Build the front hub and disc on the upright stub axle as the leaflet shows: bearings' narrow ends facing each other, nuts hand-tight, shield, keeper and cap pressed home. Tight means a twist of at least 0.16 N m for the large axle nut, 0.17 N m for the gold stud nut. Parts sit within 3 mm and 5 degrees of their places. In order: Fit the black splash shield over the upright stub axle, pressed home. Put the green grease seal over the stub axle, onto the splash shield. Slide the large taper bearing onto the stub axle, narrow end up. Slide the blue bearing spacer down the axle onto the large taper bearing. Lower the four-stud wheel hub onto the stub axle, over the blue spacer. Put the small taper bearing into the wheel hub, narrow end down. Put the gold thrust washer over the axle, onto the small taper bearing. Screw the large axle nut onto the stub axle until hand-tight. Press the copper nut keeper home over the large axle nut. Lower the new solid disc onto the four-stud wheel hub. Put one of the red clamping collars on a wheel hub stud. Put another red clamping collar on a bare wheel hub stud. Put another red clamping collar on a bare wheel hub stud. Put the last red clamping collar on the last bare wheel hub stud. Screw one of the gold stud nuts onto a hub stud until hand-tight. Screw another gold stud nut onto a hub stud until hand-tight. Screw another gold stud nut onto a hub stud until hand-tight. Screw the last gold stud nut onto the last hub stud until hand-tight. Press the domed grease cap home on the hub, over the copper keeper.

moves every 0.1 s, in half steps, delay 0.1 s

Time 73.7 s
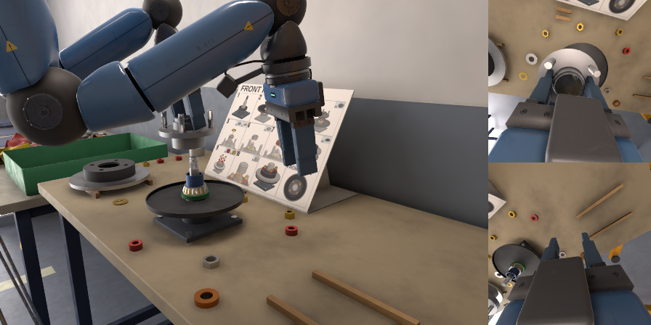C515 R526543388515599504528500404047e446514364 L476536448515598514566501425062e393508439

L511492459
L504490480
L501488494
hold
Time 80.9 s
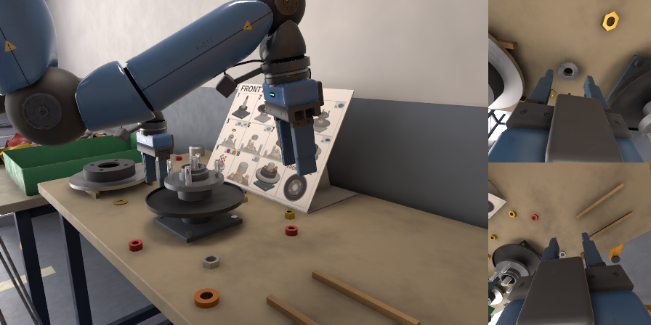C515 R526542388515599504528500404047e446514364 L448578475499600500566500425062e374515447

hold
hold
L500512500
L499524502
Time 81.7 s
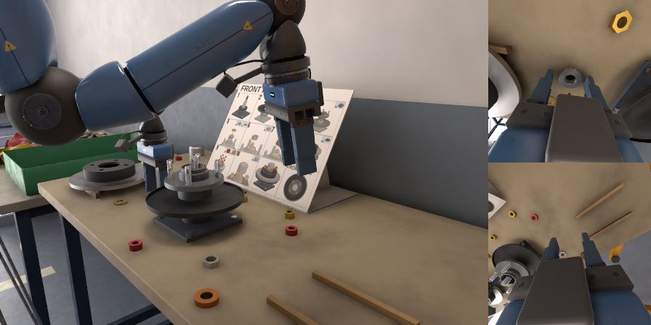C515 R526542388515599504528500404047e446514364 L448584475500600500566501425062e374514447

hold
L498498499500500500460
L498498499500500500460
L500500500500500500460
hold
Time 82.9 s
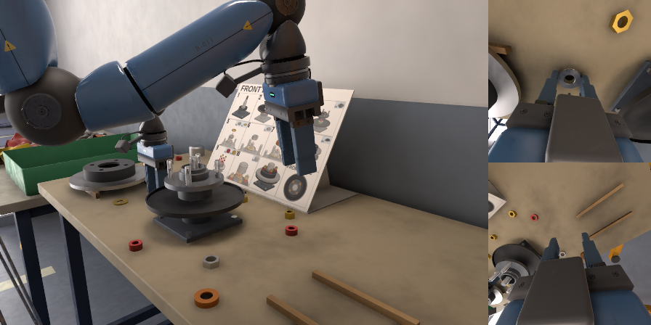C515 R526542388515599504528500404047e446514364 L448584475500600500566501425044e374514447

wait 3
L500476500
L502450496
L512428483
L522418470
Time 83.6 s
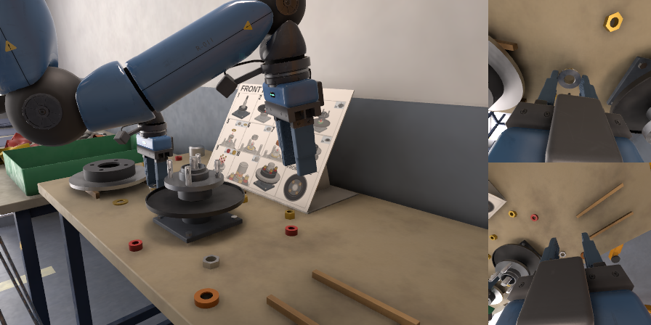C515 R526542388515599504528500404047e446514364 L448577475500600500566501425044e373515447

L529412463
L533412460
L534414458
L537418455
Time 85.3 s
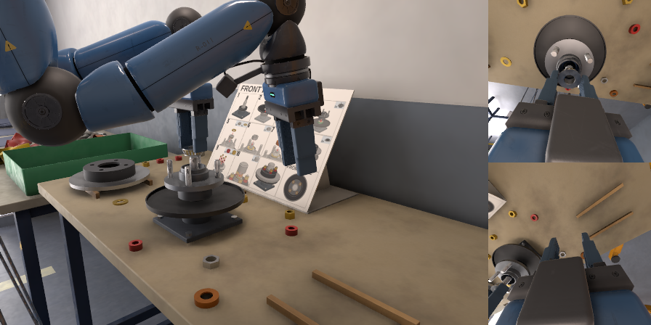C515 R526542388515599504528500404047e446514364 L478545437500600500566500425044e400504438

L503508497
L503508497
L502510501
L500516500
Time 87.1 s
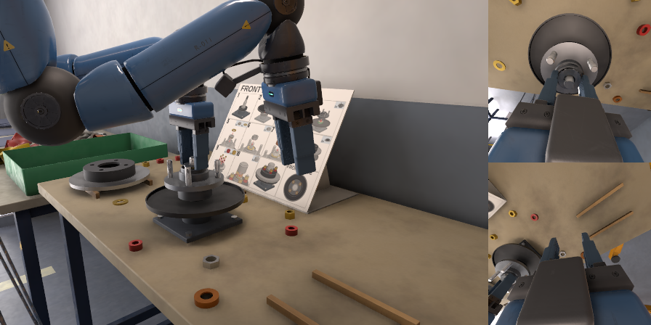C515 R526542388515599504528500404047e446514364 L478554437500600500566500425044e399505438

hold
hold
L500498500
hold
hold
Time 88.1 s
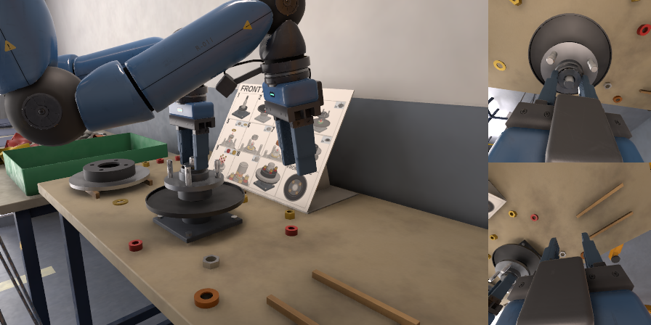C515 R526542388515599504528500404047e446514364 L478554437500600501566501425044e399505438

hold
hold
hold
hold
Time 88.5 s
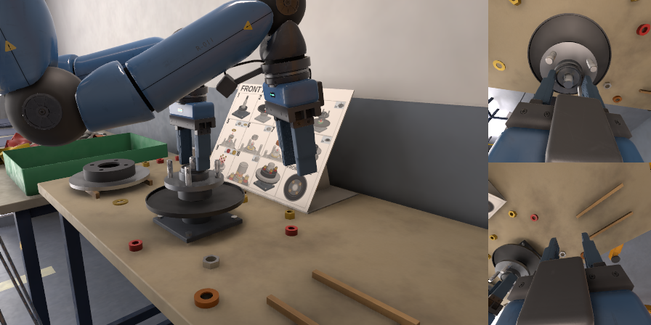C515 R526542388515599504528500404047e446514364 L478554437500600501566501425054e399505438

L500472500
L495448502500500500503
L468452519
L437474538500500500500
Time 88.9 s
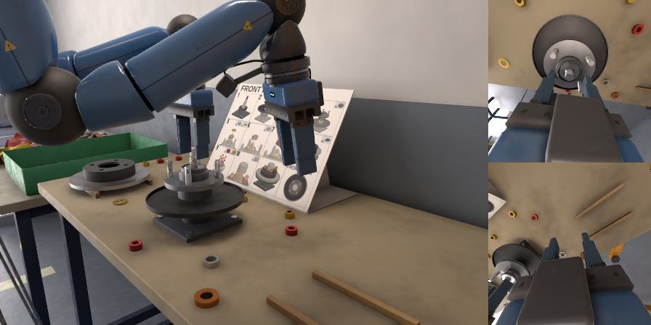C515 R526542388515599504528500404047e446514364 L477547437500600501566500425054e399504438

L426490555
L423502562
L421516557
L419528545
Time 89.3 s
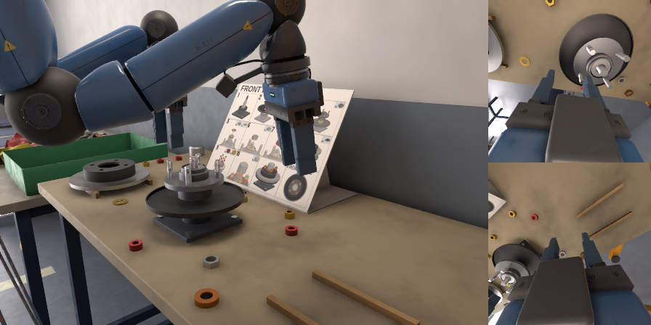C515 R526542388515599504528500404047e446514364 L459546450501600500566500425057e383512442

L421540535
L427552532
L434564532
L440572533
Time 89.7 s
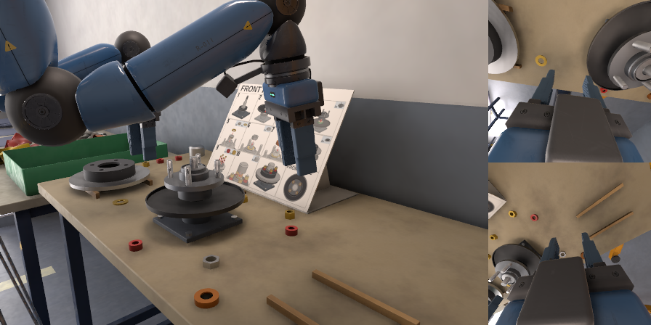C515 R526542388515599504528500404047e446514364 L445556457500600500566500425057e370516442

L444576532
L446574533
L450566530
L456558525
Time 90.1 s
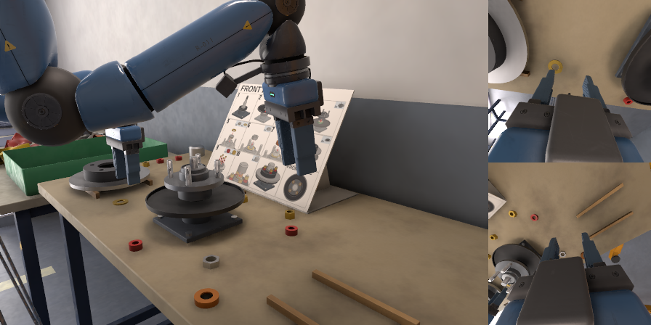C515 R526542388515599504528500404047e446514364 L431574465500600500566500425057e355517440

L468544519
L477530512
L489514506
hold
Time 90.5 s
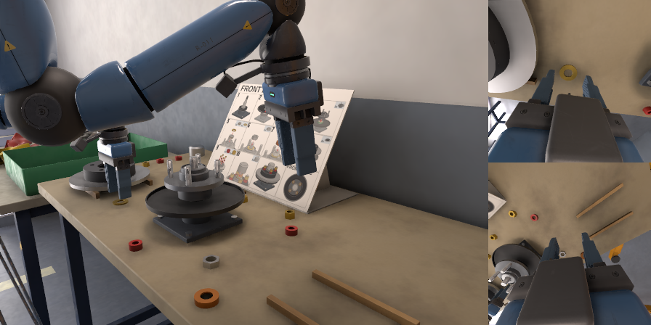C515 R526542388515599504528500404047e446514364 L426581468500600500566500425057e352517439

hold
L500500500
L500502500
L499512502
L499522502
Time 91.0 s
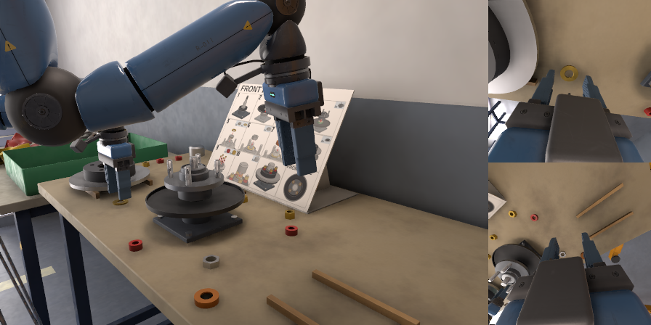C515 R526542388515599504528500404047e446514364 L426582468500600501566500425057e352517439

L499524502
L499518502
hold
hold
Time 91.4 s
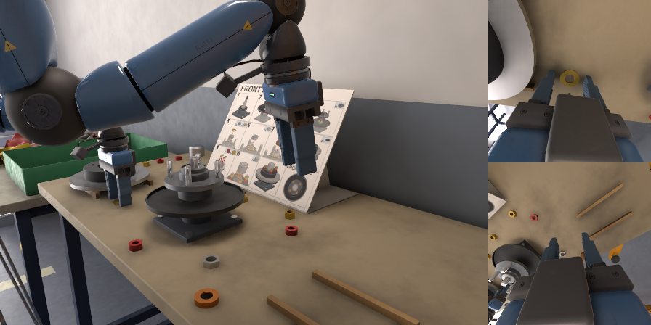C515 R526542388515599504528500404047e446514364 L426586469500600500566500425057e352517439

L500502500500500500460
L500500500500500500460
L500500500500500500460
L500500500500500500460
L500500500500500500462
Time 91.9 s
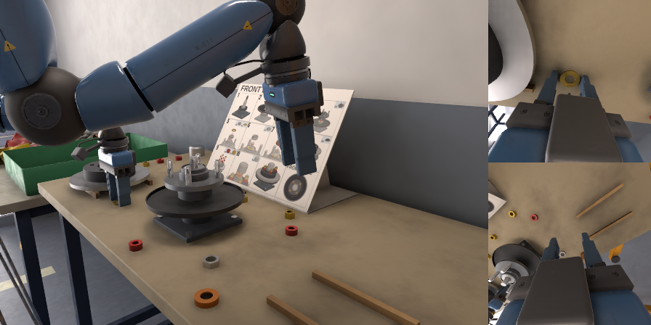C515 R526542388515599504528500404047e446514364 L426586469500600500566500425036e352517439

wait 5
L500502500
L502502501
hold
hold
L500502500
L500498500
L503476499
L509448495
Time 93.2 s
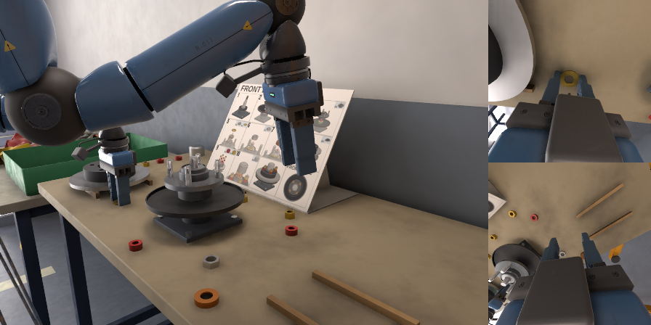C515 R526542388515599504528500404047e446514364 L426586469500600500566500425036e352517439

L530430482
L551422468
L563420462
L567420462
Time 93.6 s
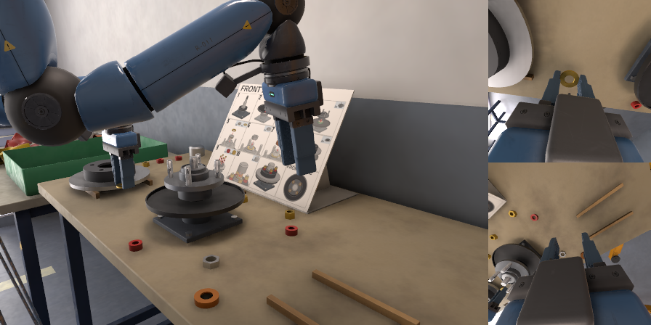C515 R526542388515599504528500404047e446514364 L432572465500600501566500425036e356517440

L568422460
L568424460
L573432462
L582444462
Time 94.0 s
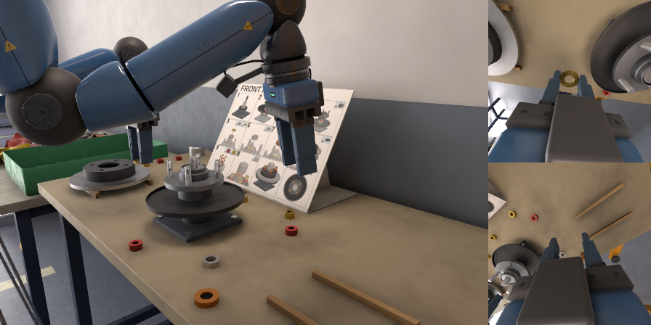C515 R526542388515599504528500404047e446514364 L447555456500600501566500425036e370515442

L585464450
L583482440
L579496445
L573506453
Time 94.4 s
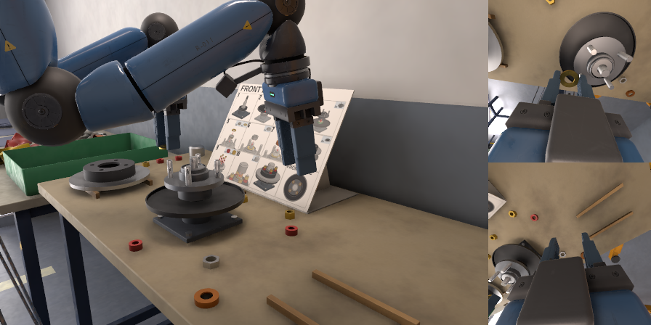C515 R526542388515599504528500404047e446514364 L465546445499600501566501425036e389510441

L555508465
L536506478
L517504490
hold
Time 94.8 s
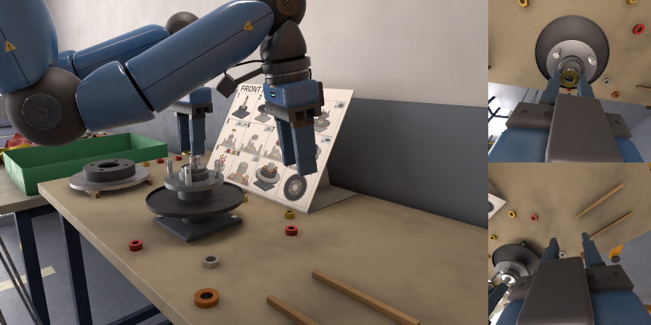C515 R526542388515599504528500404047e446514364 L478548437500600500566501425036e399504438

hold
hold
hold
hold
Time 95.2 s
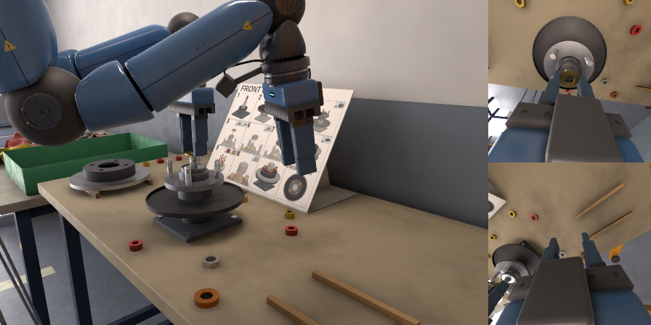C515 R526542388515599504528500404047e446514364 L479548437500600500566500425036e400504438

L498504499
L498506499
L497508501
L497506501
L500508500
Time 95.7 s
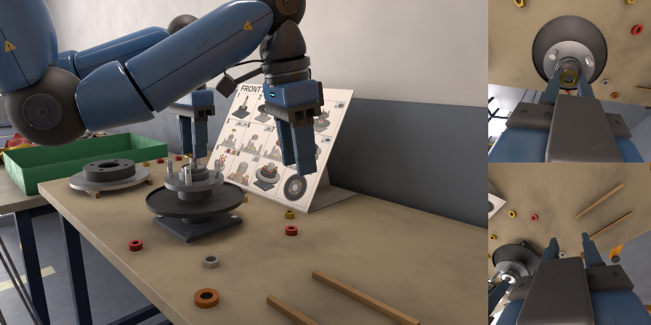C515 R526542388515599504528500404047e446514364 L478549437500600500566500425036e399504438

L501508498
L500508500
L500510500
L500510500
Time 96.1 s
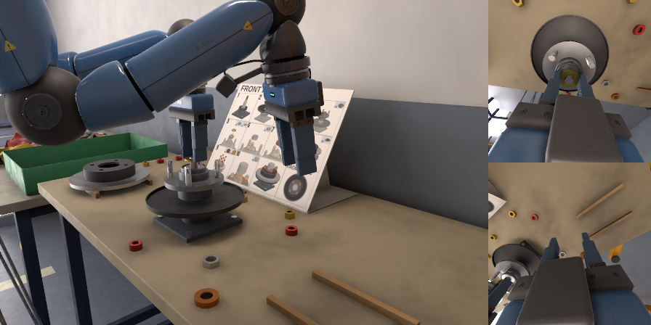C515 R526542388515599504528500404047e446514364 L478551437500600500566500425036e399505438

L500510500
L500510500
L500508500
L500506500
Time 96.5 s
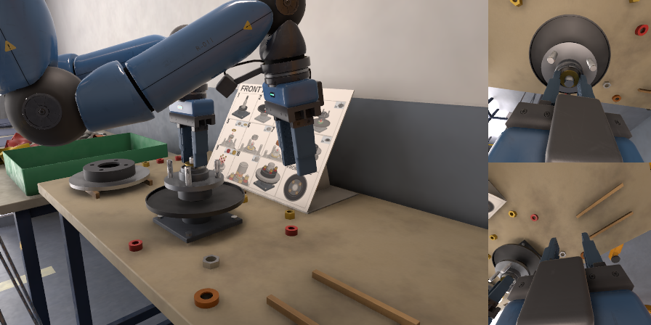C515 R526542388515599504528500404047e446514364 L478554437500600500566500425036e399505438

L500504500
L500502500
hold
hold
L500500500500500500510
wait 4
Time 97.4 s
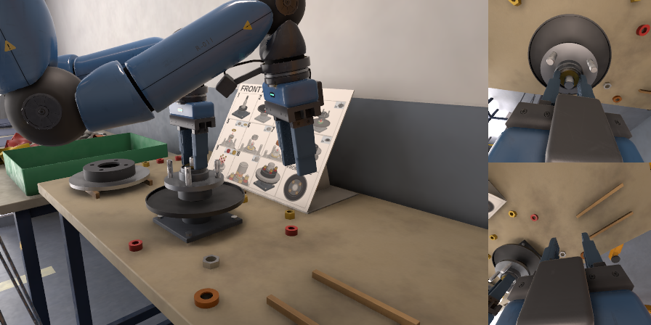C515 R526542388515599504528500404047e446514364 L478554437500600500566500425036e399505438

hold
hold
hold
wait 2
L497468503
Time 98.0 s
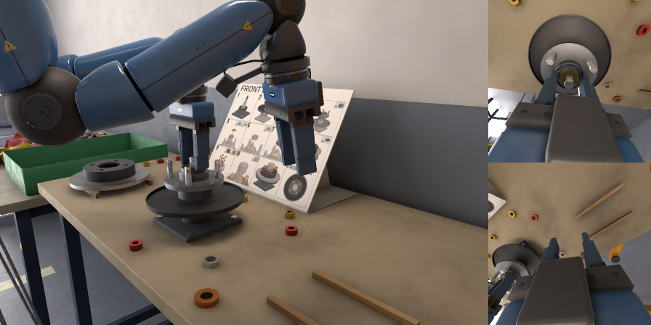C515 R526542388515599504528500404047e446514364 L478554437500600500566500425046e399505438

L488438512500498500500
L465450539501494498500
L441478570503490497500
L428494584503488497500
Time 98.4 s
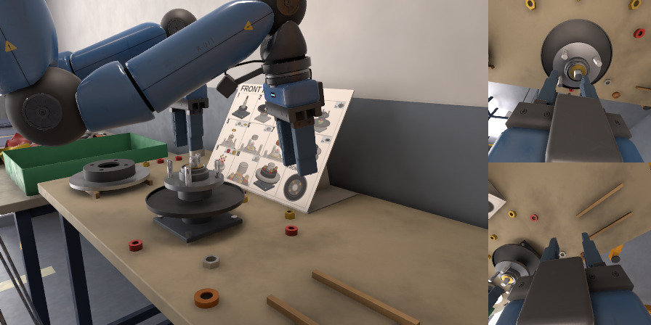C515 R526543388515599504528500404047e446514364 L472545445502600501569500427046e393508441

L425498587503488499500
L428500589503490499500
L435498589503490499500
L438498591504488500500
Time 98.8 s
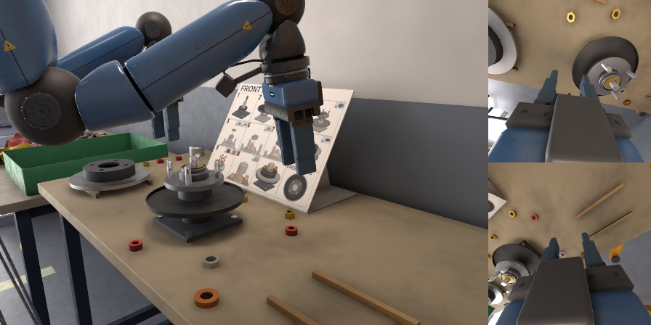C515 R526542388515599504528500404047e446514364 L456544465504600503575499433046e381513446

L439498594505488498500
L436498592503488497500
L431498588503490499500
L424500580504490500500
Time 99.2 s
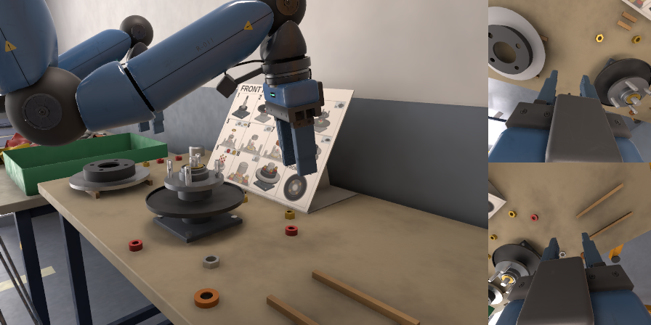C515 R526542388515599504528500404047e446514364 L442544485505600505580499440046e372515449

L417498575504488500500
L418498573504488500500
L421498577504490500500
L425498583504490500500
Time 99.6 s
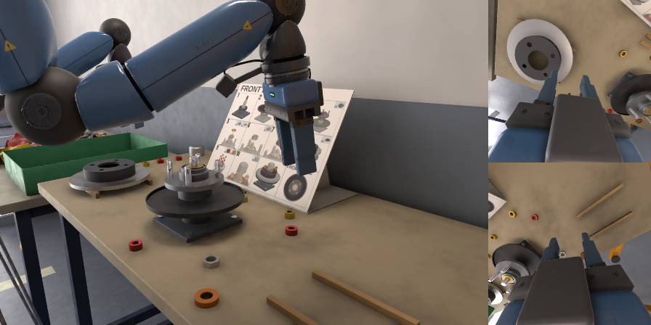C515 R526542388515599504528500404047e446514364 L424543502506599508585500447046e365516449

L426498585505488498500
L427498586505488498500
L427498586504490500500
L430498585504490500500
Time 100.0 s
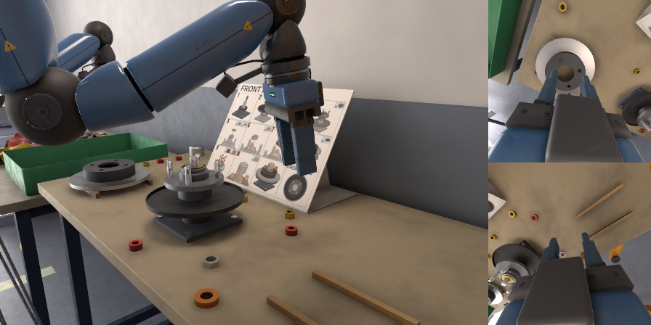C515 R526542388515599504528500404047e446514364 L408543520507599511589499454046e362516453

L434498580504490500500
L444498567503492499500
L456498551502494501500
L475500526
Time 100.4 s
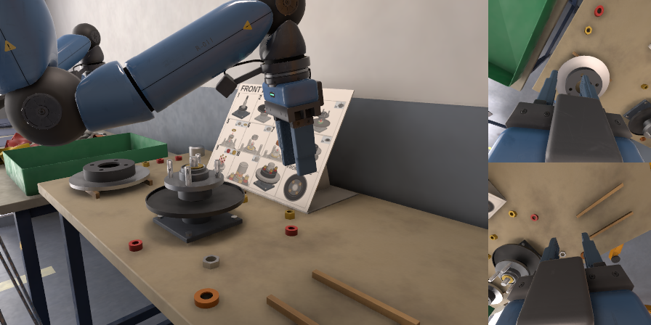C515 R526542388515599504528500404047e446514364 L396543535507599513591499460046e362515459

hold
hold
L502498501
hold
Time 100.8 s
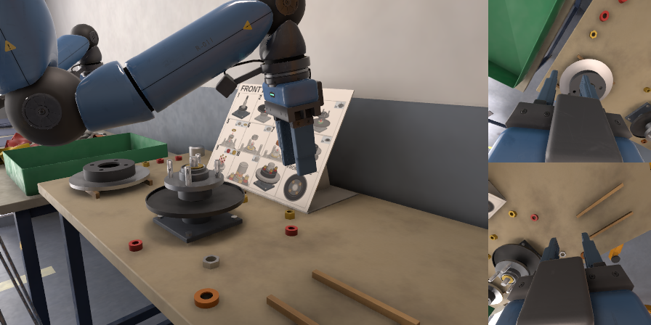C515 R526542388515599504528500404047e446514364 L395543536506599514592500460046e362514460

B495505500
B487513500
B479521500
B474526500
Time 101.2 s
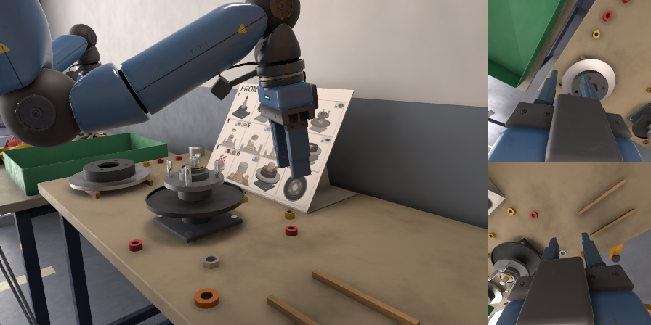C515 R521543388514599504528500404047e439514365 L390543537505599514592501460046e355514460

B471529500
B471529500
B475525500
L507500499 B483518500
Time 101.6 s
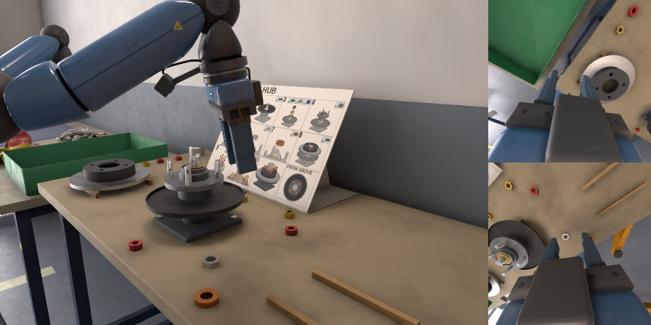C515 R500542389516599504528500404047e422514366 L369543538507599514592500460046e337514461

B492508500
hold
hold
hold
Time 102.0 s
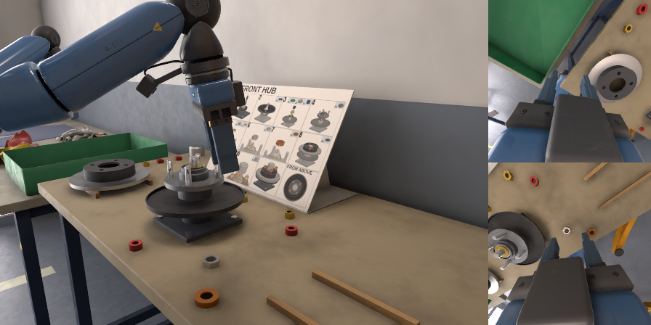C515 R498542390515599504528500404047e419514366 L367543538506599514592500460046e334514462

hold
hold
hold
hold
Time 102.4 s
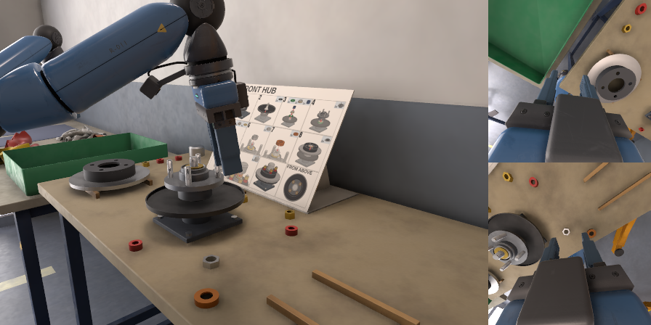C515 R498542390515599504528500404047e419514366 L367543538506599514592500460046e334514462

hold
hold
R500506500
R493524501498496504500
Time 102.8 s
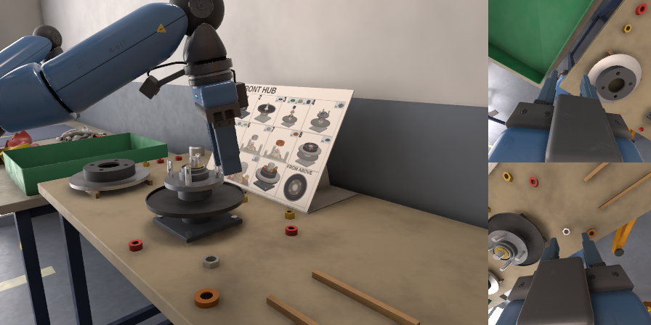C515 R499543390515599504528500404047e419514366 L368543538506599514592500460046e334514462

R487548505498490505500
R484570506499486508500
R482584505498486510500
R482588505495486511500
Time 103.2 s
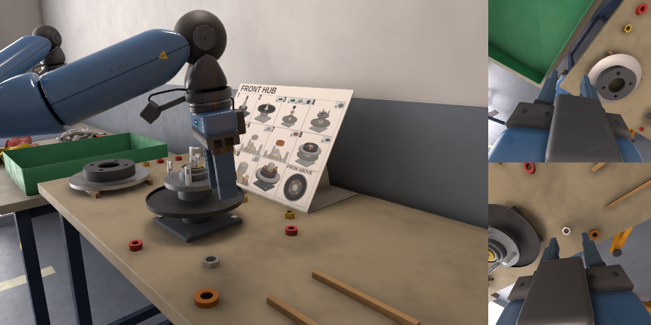C515 R495557391508600504537500407047e416515366 L367543538506599514592500460046e334514462

R484586506495484511500
R484576506496486509500
R485564504497490507500
R489548504498494504500
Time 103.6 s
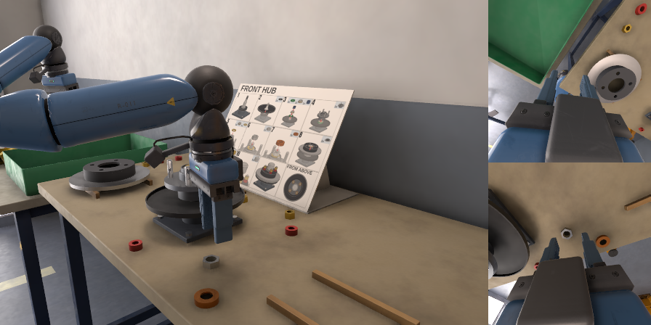C515 R492575392500600500546500411047e416515366 L368543538506599514592500460046e334514462

R492532503
R496516500500498500500
hold
hold
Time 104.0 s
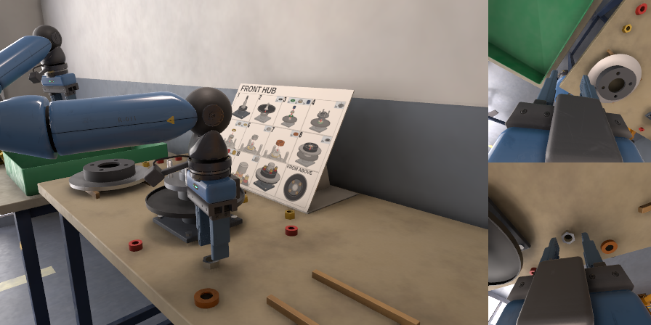C515 R491580392500600500548500412047e416515366 L367543538506599514592500460046e334514462

hold
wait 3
R499498502
hold
hold
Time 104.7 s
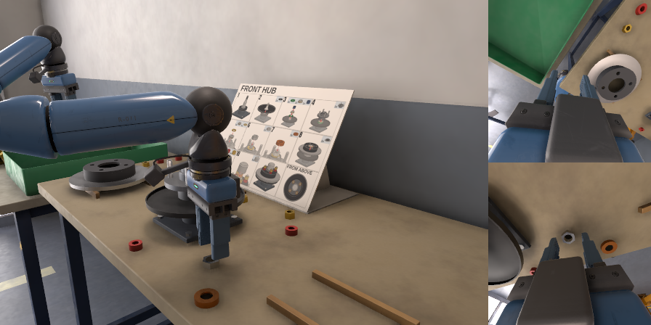C515 R491579393500600500548500412047e416515366 L368543538506599514592500460046e334514462

R498500499
hold
R497510501
R495524502500498500500
R495532502
R493528501498498499500
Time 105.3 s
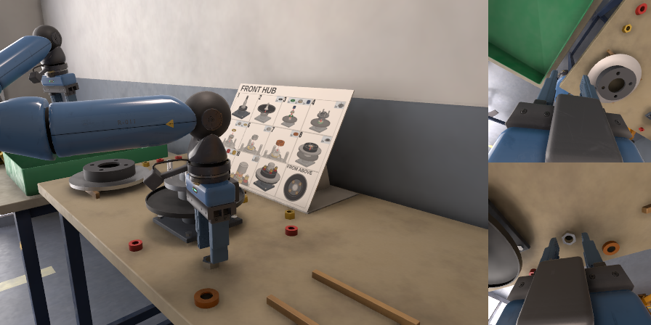C515 R490583393500600500548500413047e416515366 L368543538506599514592500460046e334514462

R496518500
R497508501
hold
hold
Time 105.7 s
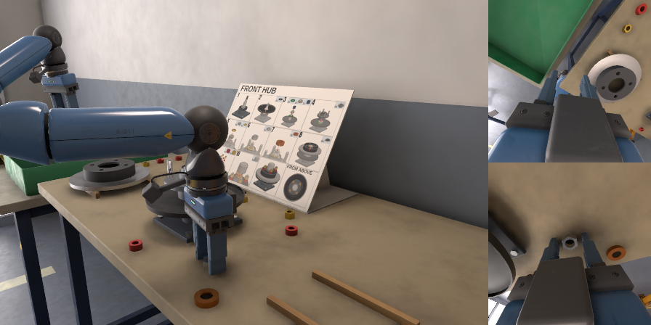C515 R490586393500600499549499413047e415515367 L368543538506599514592500460046e334514462

R500498500502500501460
R500500500502500501460
R500500500500500500460
hold
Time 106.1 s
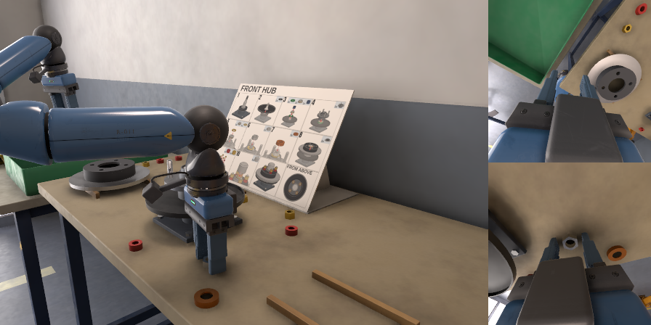C515 R490586393500600500549500413047e415515366 L368543538506599514592500460046e334514462

hold
R500498500500500500465
hold
hold
hold
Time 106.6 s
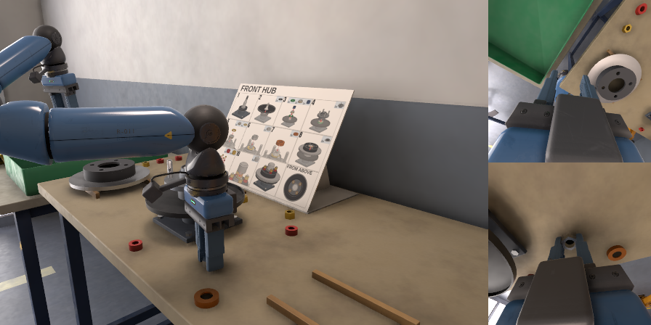C515 R490586393500600500549500413026e415515367 L368543538506599514592500460046e334514462

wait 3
R500478500500498500500
R498452504500496500500
R494432519500486500500
R490420533500476500500
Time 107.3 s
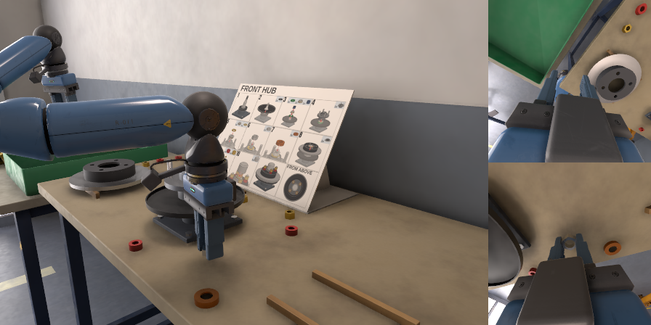C515 R489577395500600500553500415026e414515367 L368543538506599514592500460046e334514462

R488414543500472500500
R488414547500472500500
R486416551500472500500
R488420553499472502500
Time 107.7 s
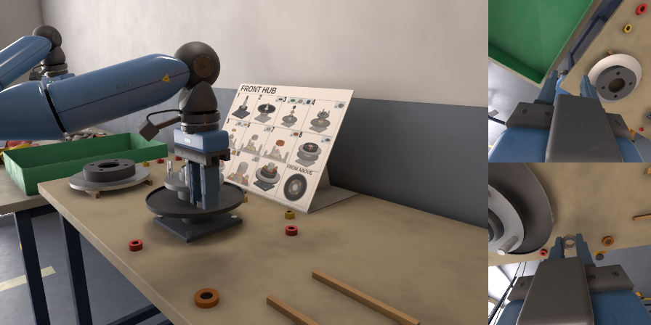C515 R487560404501600500568499427026e415515368 L367543538506599514592500460046e334514462

R496432564499474502500
R502448575502476501500
R490468583502474501500
R475486583500474500500
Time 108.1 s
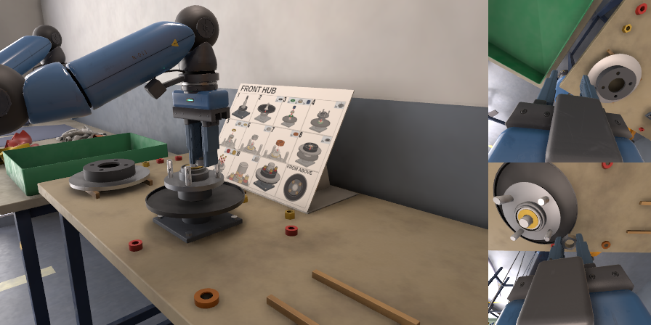C515 R485547421500600500583500444026e422512377 L368543538506599514592500460046e334514462

R465500574500476500500
R465506561502480501500
R475506546502486501500
R486504531500486500500
